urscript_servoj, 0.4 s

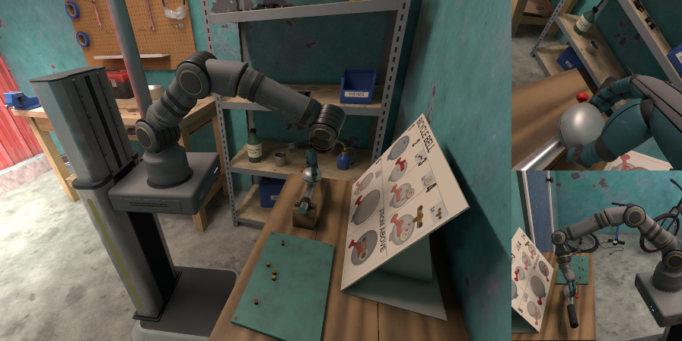R joints 24 43 16 74 25 76 -115, 518 -8 112, 0 0 -100, -9 100 0, 60, tips 12 3 105, 20 76 106, 5 76 106. Torso joints 542. Base. Camera 479 -676 506, -16 85 -50, 99 15 -7
servoj([0.4157, 0.7503, 0.2848, 1.2959, 0.4399, 1.3323, -2.0004])
rq_move(64)
set_thumb([0.012, 0.003, 0.105])
set_index([0.020, 0.076, 0.106])
set_middle([0.005, 0.076, 0.106])
set_torso([0.542])
set_base([0.000, 0.000, 0.0000])

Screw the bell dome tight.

servoj([0.4232, 0.7250, 0.2801, 1.3471, 0.4672, 1.2740, -1.9684])
rq_move(93)
set_thumb([0.013, 0.007, 0.105])
set_index([0.020, 0.072, 0.106])
set_middle([0.005, 0.071, 0.106])
set_base([0.000, 0.000, -0.0001])
